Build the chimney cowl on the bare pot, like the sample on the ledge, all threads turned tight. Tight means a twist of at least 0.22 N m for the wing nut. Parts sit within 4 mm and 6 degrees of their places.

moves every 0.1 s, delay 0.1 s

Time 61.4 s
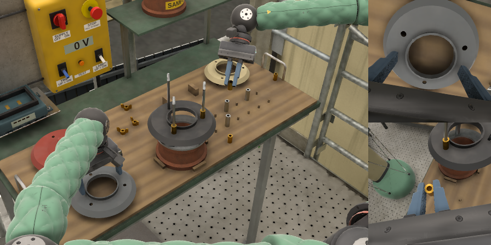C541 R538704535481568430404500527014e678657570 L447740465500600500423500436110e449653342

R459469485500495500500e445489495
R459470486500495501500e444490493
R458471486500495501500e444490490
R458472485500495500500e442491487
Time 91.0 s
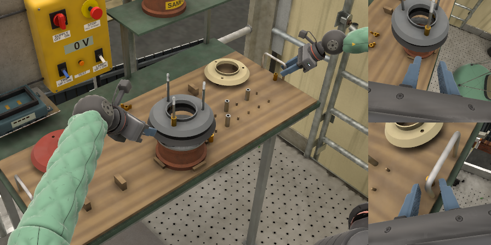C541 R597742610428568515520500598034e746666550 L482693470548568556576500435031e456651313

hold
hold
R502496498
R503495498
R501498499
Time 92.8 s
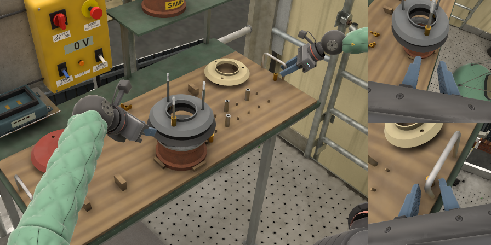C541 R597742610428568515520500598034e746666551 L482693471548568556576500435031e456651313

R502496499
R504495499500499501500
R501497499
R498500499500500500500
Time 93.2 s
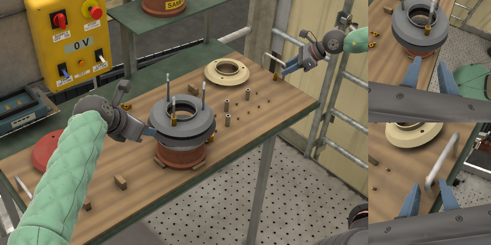C541 R598741610428568514519500598034e747667550 L482693471548568556576500435031e456651313

R497500499
hold
hold
hold
R502497499
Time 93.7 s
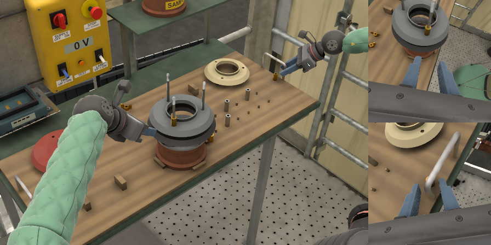C541 R597742610428568514519500598034e746667551 L482693471548568556576500435031e456651313

R503496498
R501497499
R498500499
hold
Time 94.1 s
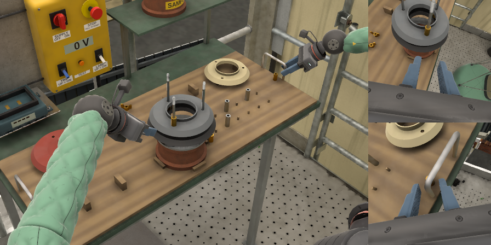C541 R598741610428568514519500598034e747667550 L482693471548568556576500435031e456651313

hold
hold
hold
R502496499
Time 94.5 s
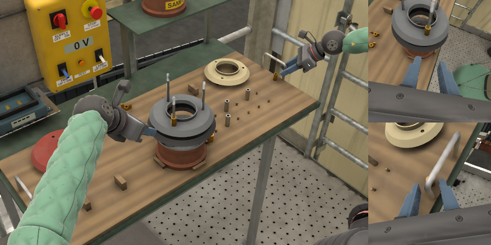C541 R597742610428568514519500598034e746667551 L482693471548568556576500435031e456651313

R504496499
R502498499
R498500500
R497500500
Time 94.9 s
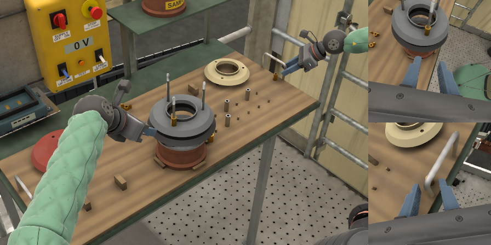C541 R598742610428568514519500598034e747667550 L482693470548568556576500435031e456651313

hold
hold
hold
R502497499
R503496499e496495502
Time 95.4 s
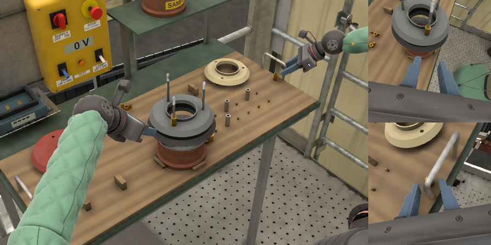C541 R597742610428568514519500598034e746667550 L482693471548568556576500435031e456651313

R501497499e493496504
R497499499
R498501499
hold
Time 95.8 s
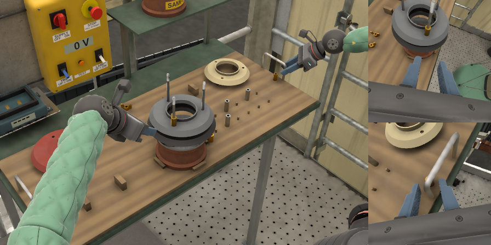C541 R597741610428568514519500598034e746666551 L482693470548568556576500435031e456651313

hold
hold
R502497498
R503496498
R501497498
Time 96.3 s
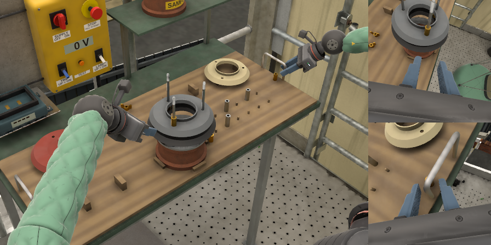C541 R597742610428568514519500598034e746666551 L482693471548568556576500435031e456651313

R498500499
R497501499
hold
hold
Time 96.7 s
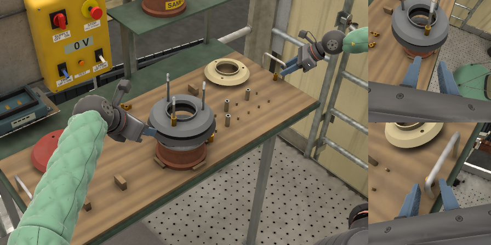C541 R597742610428568514519500598034e746666551 L482693470548568556576500435031e456651313

hold
R502496499
R504495499
R502497500
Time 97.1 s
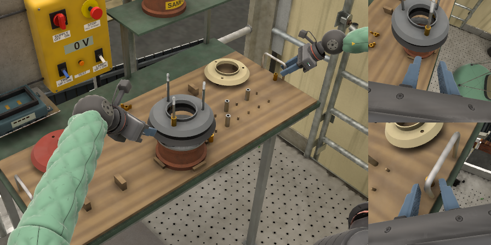C541 R597742610428568514519500598034e746666551 L482693471548568556576500435031e456651313

R498500500
R497501499499500499500
hold
R500498499500500500500
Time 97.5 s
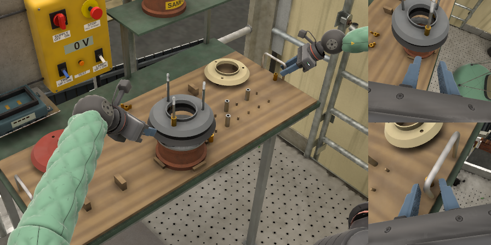C541 R597742610429569514519501598034e746666551 L482693471548568556576500435031e456651313

hold
R501498499
R502497498
R503496498
R501497499
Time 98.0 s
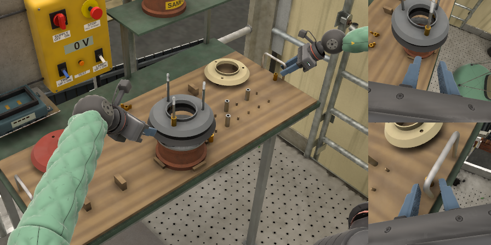C541 R597742610428568514519500598034e746666551 L482693471548568556576500435031e456651313

R498500500
hold
hold
hold
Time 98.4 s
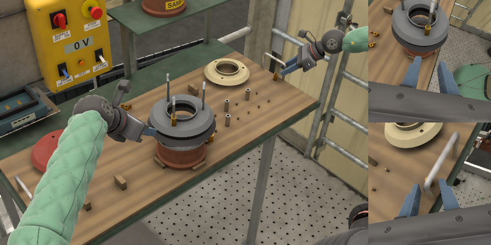C541 R597742610428568514519500598034e746666551 L482693470548568556576500435031e456651313

hold
R502497497
R503496497
R501497498
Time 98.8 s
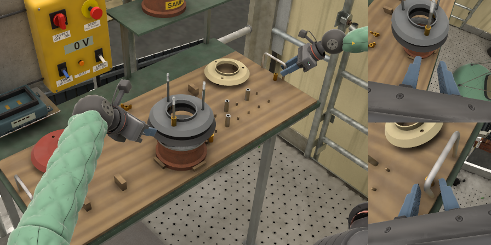C541 R597742610428568514519500598034e746666551 L482693471548568556576500435031e456651313

R498500499
R497501499
hold
hold
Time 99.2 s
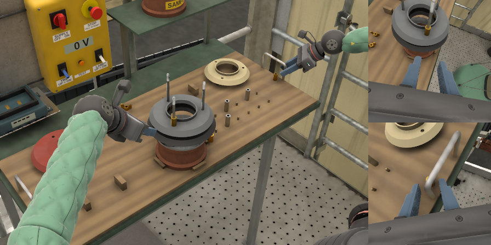C541 R597742610428568514519500598034e746666551 L482693471548568556576500435031e456651313

hold
R502496499
R504495500
R501497500
R498500500
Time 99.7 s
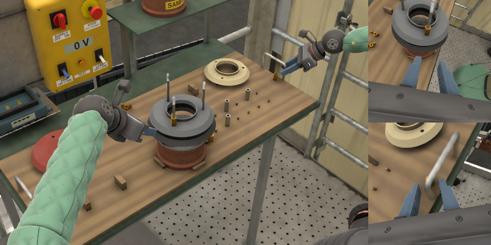C541 R598741610428568514519500598034e746666550 L482693470548568556576500435031e456651313

R497501500501500500500
hold
hold
hold
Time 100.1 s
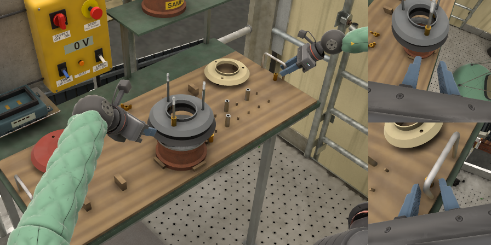C541 R597742611428568514519500598034e746666551 L482693471548568556576500435031e456651313

R503496497
R504495497
R501497498
R498500499
